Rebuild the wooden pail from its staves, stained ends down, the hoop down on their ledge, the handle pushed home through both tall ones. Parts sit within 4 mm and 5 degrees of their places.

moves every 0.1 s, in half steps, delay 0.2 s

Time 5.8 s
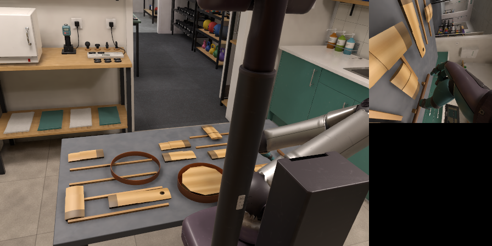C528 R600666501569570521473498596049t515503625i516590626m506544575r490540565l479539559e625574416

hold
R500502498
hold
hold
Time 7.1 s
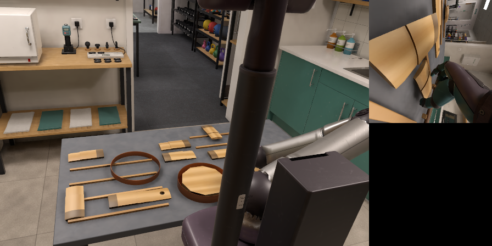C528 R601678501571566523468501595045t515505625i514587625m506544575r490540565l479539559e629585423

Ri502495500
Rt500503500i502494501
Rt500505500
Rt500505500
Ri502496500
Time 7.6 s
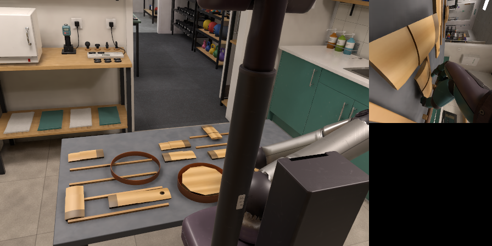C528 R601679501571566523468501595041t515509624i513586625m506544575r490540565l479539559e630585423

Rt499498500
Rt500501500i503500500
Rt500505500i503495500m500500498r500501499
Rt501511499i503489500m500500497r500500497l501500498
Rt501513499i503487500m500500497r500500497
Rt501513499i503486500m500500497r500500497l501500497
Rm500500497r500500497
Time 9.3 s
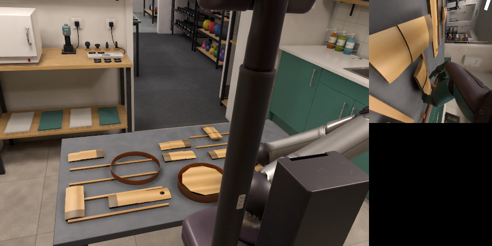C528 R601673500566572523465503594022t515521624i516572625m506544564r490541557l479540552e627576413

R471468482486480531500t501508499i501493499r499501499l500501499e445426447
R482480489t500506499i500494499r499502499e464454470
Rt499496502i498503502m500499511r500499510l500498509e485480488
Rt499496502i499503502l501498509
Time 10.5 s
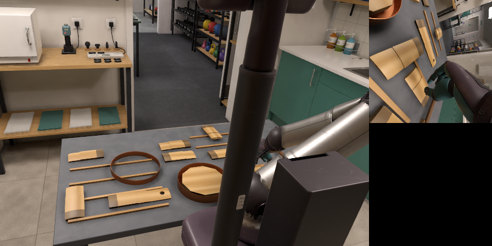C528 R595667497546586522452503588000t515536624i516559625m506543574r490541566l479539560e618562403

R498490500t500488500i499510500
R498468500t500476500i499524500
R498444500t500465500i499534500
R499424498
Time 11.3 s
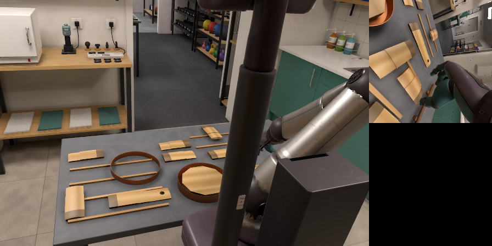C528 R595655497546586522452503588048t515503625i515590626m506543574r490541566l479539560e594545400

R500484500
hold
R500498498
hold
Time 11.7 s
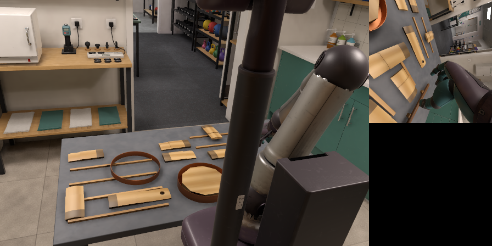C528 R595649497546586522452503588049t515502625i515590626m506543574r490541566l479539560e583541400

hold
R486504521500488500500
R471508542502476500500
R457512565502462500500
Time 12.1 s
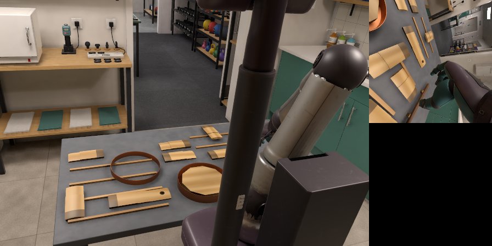C528 R595649497546586523452503588049t515502625i515590626m506543574r490541566l479539560e583541400

R449514578504456501500
R443514585504452501500
R443514587504452501500
R443514587504452501500
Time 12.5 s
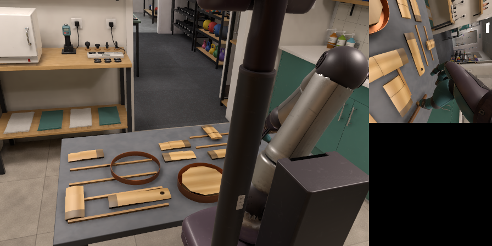C528 R588651508540586532435502576049t515502625i515590626m506543574r490541566l479539560e590544410

R443514585504452499500
R443514585504452501500e513538586
R443514587504452501500
R443514587504452501500
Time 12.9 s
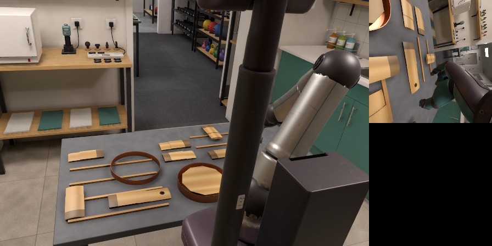C528 R578654523530585544417500556049t515502625i515590626m506543574r490541566l479539560e593550424

R445514587504452501500
R445514585504452501500
R445514585504452499500
R443516587504452499500
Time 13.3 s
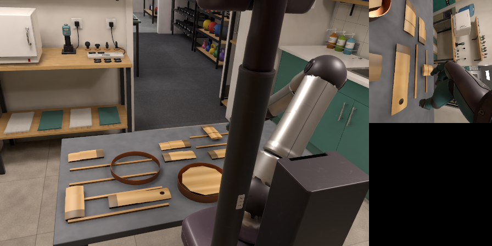C528 R568656538516584551405499531049t515502625i515590626m506543574r490541566l479539560e594558439

R445516587504452501500
R445518587504452501500
R447520586504452501500
R445522585504452501500
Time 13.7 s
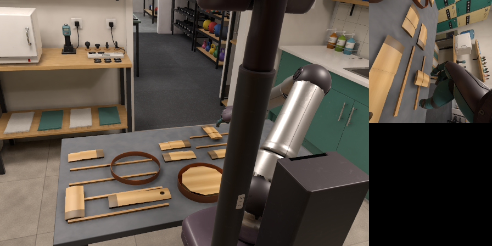C528 R558659553501583555400499504049t515502625i515590626m506543574r490541566l479539560e593570454

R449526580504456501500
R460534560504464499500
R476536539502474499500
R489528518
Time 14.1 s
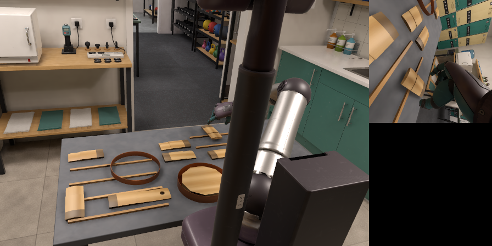C528 R549663567485582555403498477049t515502625i515590626m506543574r490541566l479539560e588587468

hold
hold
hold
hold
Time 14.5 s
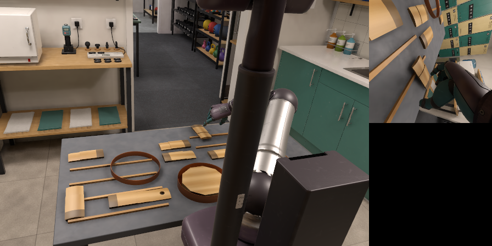C528 R547668571481582554405499469049t515502625i515590626m506543574r490541566l479539560e586593472

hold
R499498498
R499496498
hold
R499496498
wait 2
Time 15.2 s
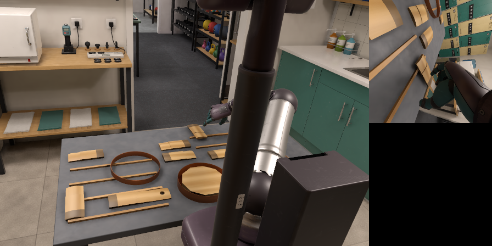C528 R546667571481582554405499469049t515502625i515590626m506543574r490541566l479539560e586593472

R472490497502500500500e485490502
R442484500e472484503
R413480501504500501500e461480507
R402484502504500501500e459486508
R419502500503500503500e467498508
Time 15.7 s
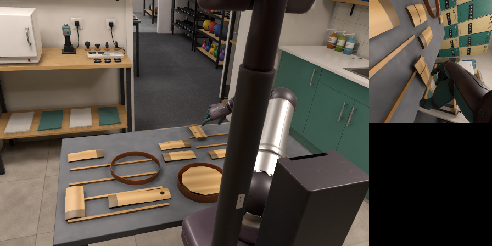C528 R541666571481582555405499469049t515502625i515590626m506543574r490541566l479539560e583590472

R447518499
R476520498
R488512497502500500500
hold
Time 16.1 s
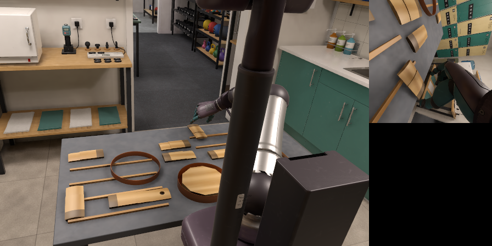C528 R529667571480581556405498469049t515502625i515590626m506543574r490541566l479539560e578590474

R499500498
hold
hold
hold
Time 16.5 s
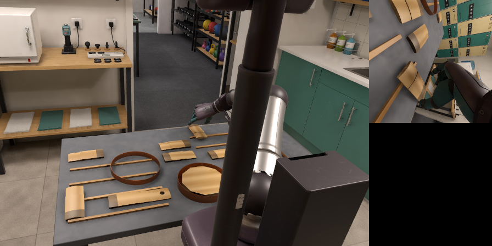C528 R528668571480580556405499469049t515502625i515590626m506543574r490541566l479539560e578591474

R500522498
R502544499
R502556499
R502550500t500504500i500497500
R500534498
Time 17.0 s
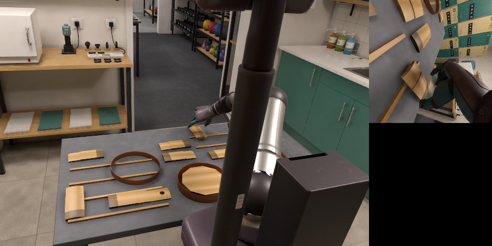C528 R528672571480580556405499469049t515502625i515590626m506543574r490541566l479539560e579592474

R499520498i500497500
R499510498t500504500i500497500
Ri500497500
R500500498t500504500i500496500
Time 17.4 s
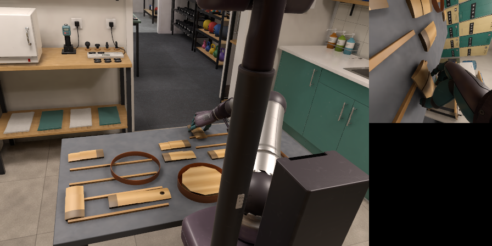C528 R528678572480580556405499469043t515507625i515587626m506543574r490541566l479539560e579597476

Rt500503500i500496500
Rt500503500i500496500
Rt500503500i500496500
Rt500503500i500496500
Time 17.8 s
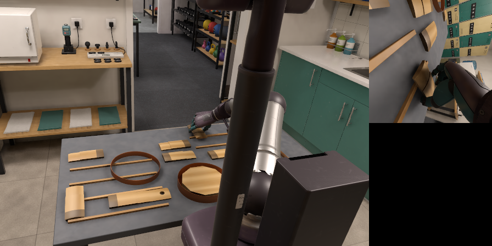C528 R528679572480580556405499469037t515511625i515582626m506543574r490541566l479539560e579597476

Rt500501500i500498500
Rt500506499i501494499m500500498r500500498l500500498
Rt500511499i501489499m500500497r500500497
R499484496498502500500t500512499m500500497l501500497
R500458492492502500500t500514499i500487499m500500497r500500497
R501438480482506499500m500500497r500500497l501501497
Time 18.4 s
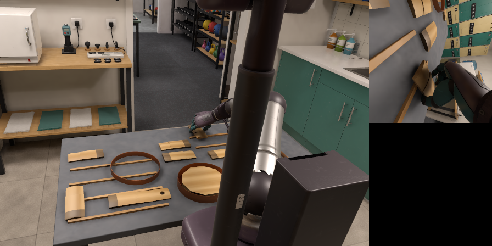C528 R528679572480580556405499469035t515512624i516580625m506544572r490541564l479539558e579597476

R504434462471510501500i501487498m500500497
R506442446461512500500m500500497r500500497l500500498
R508452434456514501500m500500497l500500498
R509458430454514501500
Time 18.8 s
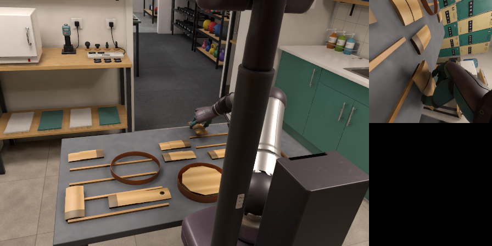C528 R529670568482586548404495473034t515513624i515580625m506544568r490541561l479540555e577589473

R510464426454516501500m500500497r500501497l500501498
R510468426455516499500
R511470424455516499500
R511474424452514500500m500501499r500501499l500501499
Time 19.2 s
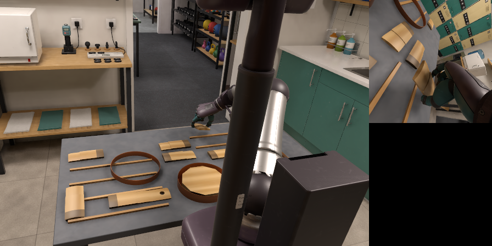C528 R530664557484594529402490481034t515513624i515580625m506544565r490541559l479540553e577583470

R511474424452514500500
R511476424452514500500
R511478422454514501500t501513499m500501499r500501499
R509478422454514501500
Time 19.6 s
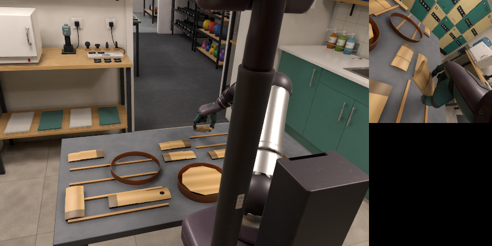C528 R532660543486599502401486495034t515513624i515579625m506544563r490542557l478542551e576576466

R509480422454514501500
R511480424452516500500
R511482424453516498500
R511482422455514499500
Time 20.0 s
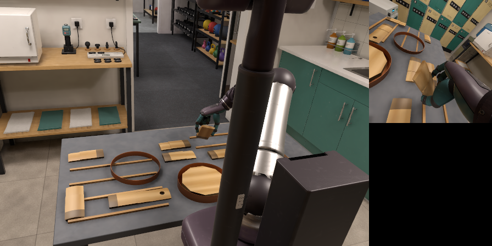C528 R534656529485596478401486507035t515513625i515579625m506545562r490543556l478542551e577572463

R511482422454514501500e500480485
R512484420454514501500e501482486
R512486420454514501500
R510490420454514501500
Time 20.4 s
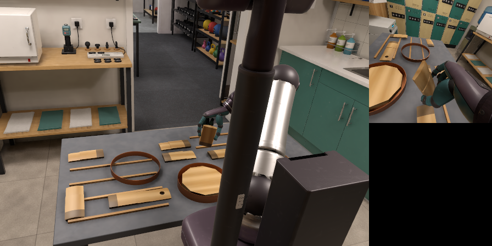C528 R536653516482587455402490518035t515513625i515579625m506545562r490543556l478542551e578569460

R512494420454516501500
R510502428459514500500
R505516441469510500500
R502520459482504499500
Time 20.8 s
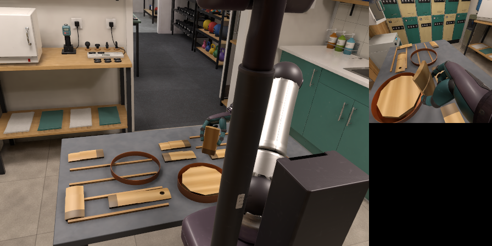C528 R537651502477573436404495529035t515513625i515579625m506545562r490543556l478542551e579566458

R500516477492502500500
hold
hold
hold
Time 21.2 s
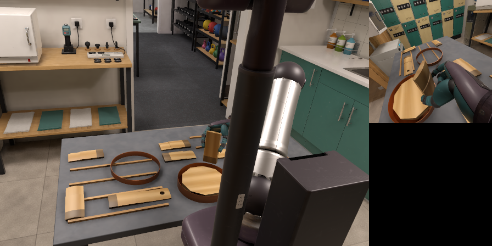C528 R538654496475566429405499532035t515513625i515579625m506545562r490543556l478542551e580567458

hold
R500500498
R499504496500502498500
R499508496
R499510496
R500512498
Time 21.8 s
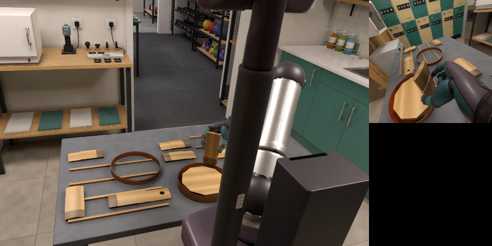C528 R537654496475566429405499533035t515513625i515579625m506545562r490543556l478542551e580567458

R500514498
R500514498
R500514498
R500514498
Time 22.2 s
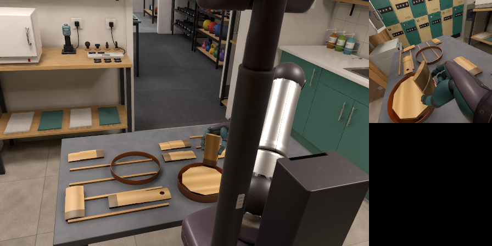C528 R537657495475566429406499533035t515513625i515579625m506545562r490543556l478542551e580568459

R500514498
R500514498
R500514498t502513499
R500514498
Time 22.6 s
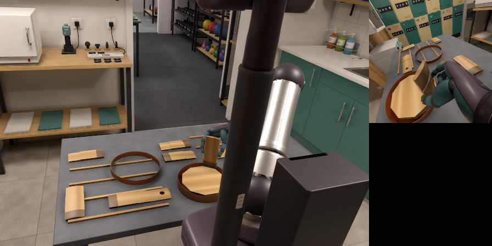C528 R537659495475566429406500533035t515513625i515579625m506545562r490543556l478542551e581569460

R500512498
R500512498
R500512498
R500514498
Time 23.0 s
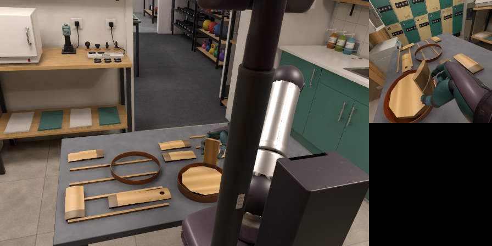C528 R538662495475566429406499533035t516513625i515579625m506545562r490543556l478542551e581570461

hold
R499506498
hold
hold
